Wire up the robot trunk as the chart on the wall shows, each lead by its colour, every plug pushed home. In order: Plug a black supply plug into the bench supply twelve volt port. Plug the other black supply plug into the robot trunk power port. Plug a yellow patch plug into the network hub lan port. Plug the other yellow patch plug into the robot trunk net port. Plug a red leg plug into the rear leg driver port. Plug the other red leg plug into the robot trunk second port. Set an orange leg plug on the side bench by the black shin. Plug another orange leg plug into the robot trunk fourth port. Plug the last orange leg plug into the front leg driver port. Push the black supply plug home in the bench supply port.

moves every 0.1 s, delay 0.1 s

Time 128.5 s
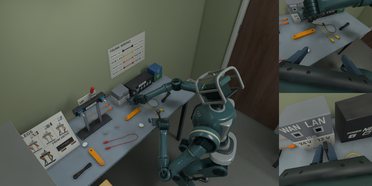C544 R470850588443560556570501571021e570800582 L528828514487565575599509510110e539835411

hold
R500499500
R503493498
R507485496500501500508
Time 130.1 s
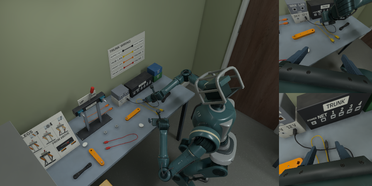C544 R510849590455570555577500563062e592797605 L528828514487565575599508510110e539835411

hold
hold
R497501504500501500483
R495503508499501500466
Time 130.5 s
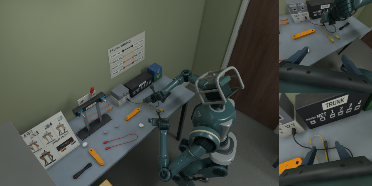C544 R509850591456571555578500563059e592797605 L528828514487565575599509510110e539835411

R494505510499501500500
R495506510500502500475
R496511505
R498516502
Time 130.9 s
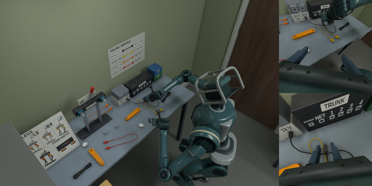C544 R507853594457571556579500561025e592799605 L528828514487565575599509510110e539835411

R499516501
R500512501
R500510500
R500509499
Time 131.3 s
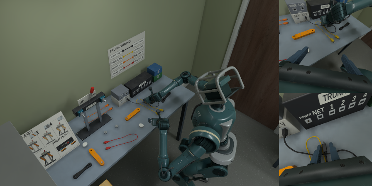C544 R507859595457571556579500561025e592801604 L528828514487565575599509510110e539835411

R500506499
hold
R501505500499500499475
hold
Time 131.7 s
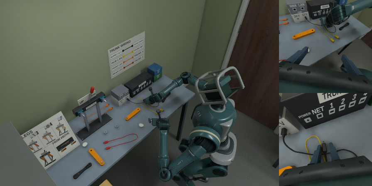C544 R507859595456570556579501561023e592802604 L528828513487565575599509510110e539835411

R501506500
R502505501500500499500
hold
hold
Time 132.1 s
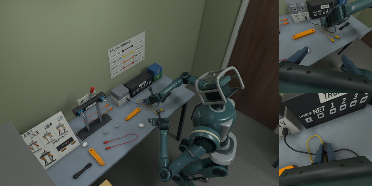C544 R506859594455570556579501562012e592802604 L528828513487565575599509510110e539835411

R502498501
R500490501
R492479502500498500500
R484472503500496501500e496484501
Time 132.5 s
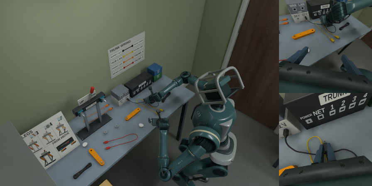C544 R505854595455571555578501562012e591800604 L528828514487565575599509510110e539835411

R475475506500493500500
R469483509501491500500
R473495510500493500500
R480504510500496500500
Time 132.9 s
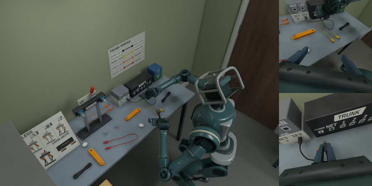C544 R494847598450571550571501570012e588796603 L528828514487565575599509510110e539835411

R486509509
R491509507
R496505504
hold
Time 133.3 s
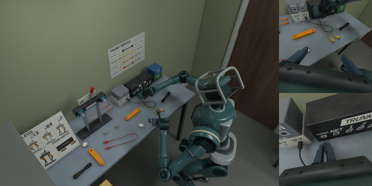C544 R489850601449570550570500571012e586797601 L528828514487565575599509510110e539835411

hold
hold
R498500503
R495500506
R493500506
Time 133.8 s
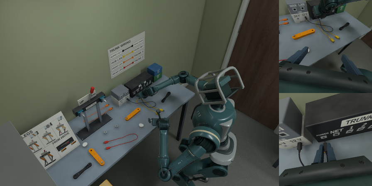C544 R488850602449570550570500571012e586797600 L528828514487565575599509510110e539835411

R494500506
R494500505
R494500505
R494501507
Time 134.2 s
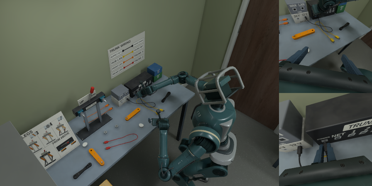C544 R486850604450571550570500571012e584797599 L528828513487565575599509510110e539835411

R493501508
R492501509
R491501510
hold
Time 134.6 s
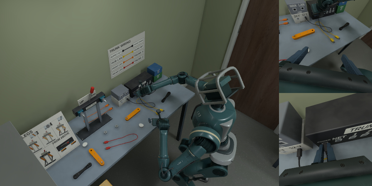C544 R485850606450571549570500571012e583797598 L528828513487565575599509510110e539835411

hold
R498501503
R502501500
R502501499
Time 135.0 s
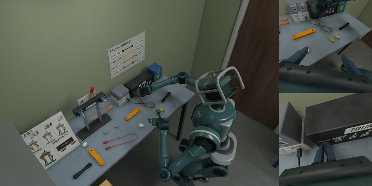C544 R485850606449570550570501571012e584797599 L528828514487565575599508510110e539836411

hold
hold
hold
R502501499500500499510
R502501499500500499509
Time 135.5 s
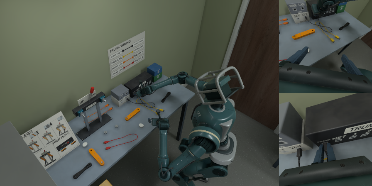C544 R485850606449570550570501571012e584798599 L528828514487565575599508510110e539835411

hold
hold
R501495499
R504488496
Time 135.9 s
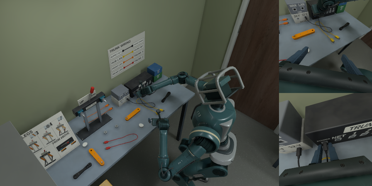C544 R485850605450570550570500571021e584797599 L528828514487565575599509510110e539835411

R506483494499497500500
R506482492499492500500
R505485491500487500500e514488513
R504490490500483500500
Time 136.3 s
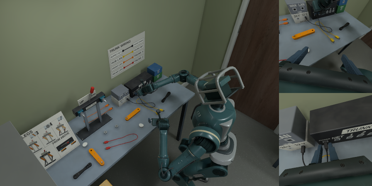C544 R488843602445571545564501577021e589793603 L528828514487565575599508510110e539836411

R504493490500481499505
R505495490500481499500
R505495489500481500506
R505495489500481500500
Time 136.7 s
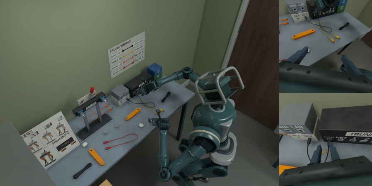C544 R490840598436571529541500591029e596791609 L528828514487565575599508510110e539836411

R506496489499481500503
R506496489499481500500
R507497489500481499500
R508498488500481499500
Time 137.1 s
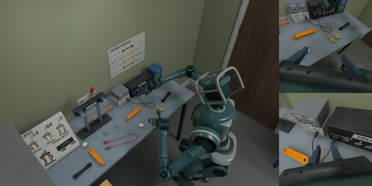C544 R492838593430571509513500599032e602790612 L528828514487565575599509510110e539836411

R508500487500481500505
R508501487500481500500
R508501488499481499500
R509501488499481499500
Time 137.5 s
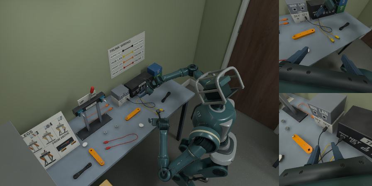C544 R496838587431571489485500599037e606790614 L528828514487565575599508510110e539836411

R509502488500481500504
R509502488500481500500
R509502489500481499500
R509502489500481499500
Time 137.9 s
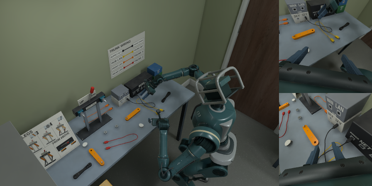C544 R500839583437572470458501591041e608792614 L528828514487565575599508510110e539836411

R509502488500480500504
R510502488500480500500
R510502489500481500500
R510502489500481500500
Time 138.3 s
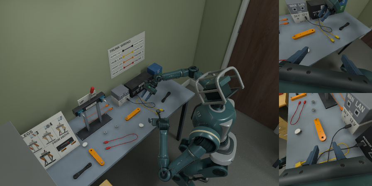C544 R504839578448572453434501575045e606795613 L528828514487565575599509510110e539836411

R510501490500481500504
R510501490500481499500
R510501489501481500500e488499495
R511501489501481500500
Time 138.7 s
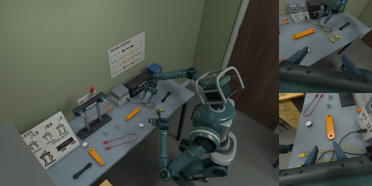C544 R508840573464572441415501553049e603797611 L528828514487565575599509510110e539836411

R511500490500481500504
R511501490500481499500
R511501490500481499503
R511500490500481500500
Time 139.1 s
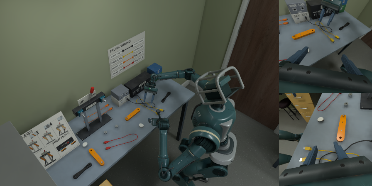C544 R513840568482573434404501527056e597797608 L528828514487565575599509510110e539835411

R512501491500481500500
R511502492500481500500
R511503492500481500505
R511503492501482500500
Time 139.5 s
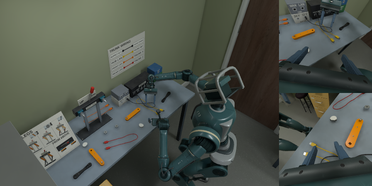C544 R518841565501572431400500498060e592798605 L528828514487565575599509510110e539835411

R510504493501482500500
R510505493500481500500
R510506493500481499500
R510506494501481500500
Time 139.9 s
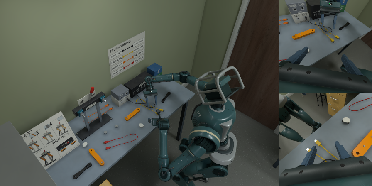C544 R522843561520573435405500470061e585798600 L528828514487565575599509510110e539835411

R509505495501481500500
R509505495500481500500
R509506495500481500500
R508507495500481500500
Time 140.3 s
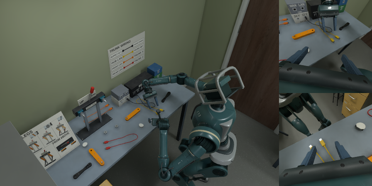C544 R527845559538573444417500444061e580799595 L528828514487565575599509510110e539835411

R507507496500483500500
R506506497501485500500
R505505498501488500500
R503504499500492500500
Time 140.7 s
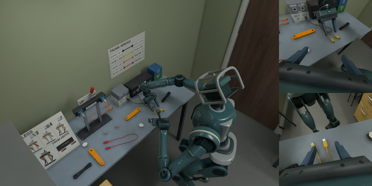C544 R530848557550574455433500426061e576799590 L528828514487565575599509510110e539835411

R502502500500495500500
hold
R500500499
hold
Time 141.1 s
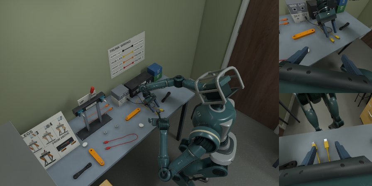C544 R530849557553574458438500422061e575799589 L528828514487565575599509510110e539835411

hold
hold
R503506498500500500490
R505512496500500501476
R507516495
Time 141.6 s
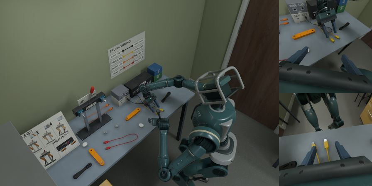C544 R531851556553574458438500422054e576800590 L528828514487565575599509510110e539835411

R508517495500501500484
R506515497
R503512499500500500497
R500510499
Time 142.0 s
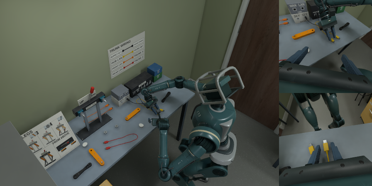C544 R534857555552574458437500422031e578804591 L528828514487565575599508510110e539835411

R500508499
R500505500
hold
hold
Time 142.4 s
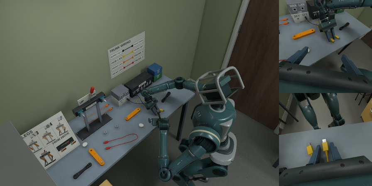C544 R534859554552574458438500422031e578804590 L528828513487565575599509510110e539835411

R500503500500500500469
hold
hold
R501503500
hold
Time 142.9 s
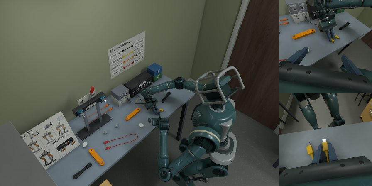C544 R533859554552574458438499422016e577804590 L528828513487565575599509510110e539835411

hold
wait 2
R501495500e501494503
R500487500501501500500
R496481499500506500500
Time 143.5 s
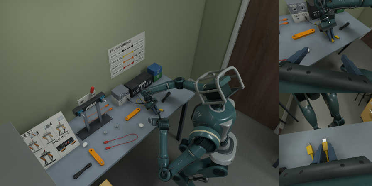C544 R534858554552574458438500422016e578802591 L528828514487565575599508510110e539835411

R493482499499512500500
R491486499499516500500
R490489499500518501500
R490491498500519501500
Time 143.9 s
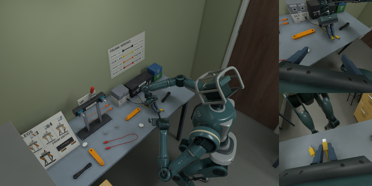C544 R530851554543574449424499435016e581801595 L528828514487565575599509510110e539835411

R490492499500520500500
R489492499499520500500
R489492500499519500500
R489493500500519500500
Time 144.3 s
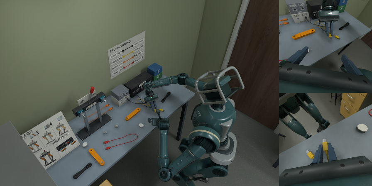C544 R526847553526574438408499460016e586800600 L528828514487565575599508510110e539835411

R489493500500519500500
R488493501500519500500
R488493501500519500500
R488493501500519500500
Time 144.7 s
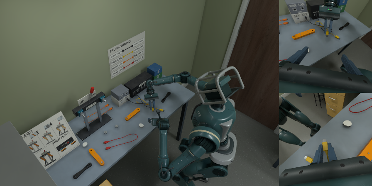C544 R521844554508574433401499487016e591800604 L528828514487565575599508510110e539835411

R489493502500520500500e513494510
R489493502500520500500e513493510
R488493502500519501500
R488493503500519501500
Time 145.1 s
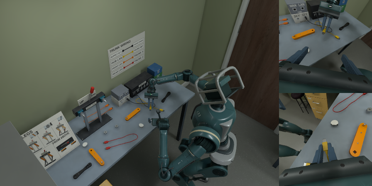C544 R516841554488574434401500517016e596797608 L528828514487565575599508510110e539836411

R488493504500519500500
R488494503500519500500
R488495504500519500500
R488495505500519500500
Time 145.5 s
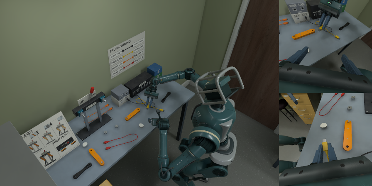C544 R510838556470574440410499544016e600795610 L528828514487565575599508510110e539836411

R487496506500519500500
R486496506500519500500
R487497507500519500500
R487497508500520500500
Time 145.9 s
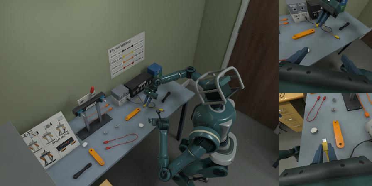C544 R505836559454574451427500568016e601792611 L528828514487565575599508510110e539836411

R487498508500520500500
R486498508500519500500e496487499
R486498508500519500500e495490498
R487498508500519500500e494493497
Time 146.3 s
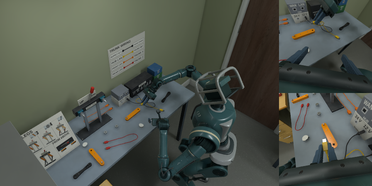C544 R499836562442574466449500586016e599788611 L528828514487565575599509510110e539836411

R488499508500520500500e492494496
R487499509500520500500
R487498509500520500500
R488498510500520500500
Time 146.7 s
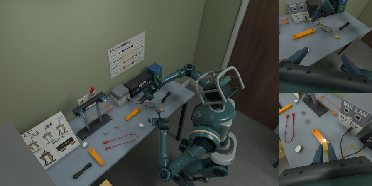C544 R493835566435574484476500597016e595786608 L528828514487565575599508510110e539836411

R488499510500519500500
R488499510500519500500
R488499509500520500500
R489499509500520500500
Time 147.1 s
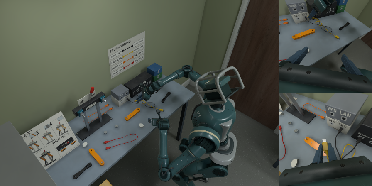C544 R488834570433574503505500600016e589787605 L528828514487565575599509510110e539836411

R489499509500519500500
R489499510500519500500e483497486
R489499510500519500500
R489499509501519500500
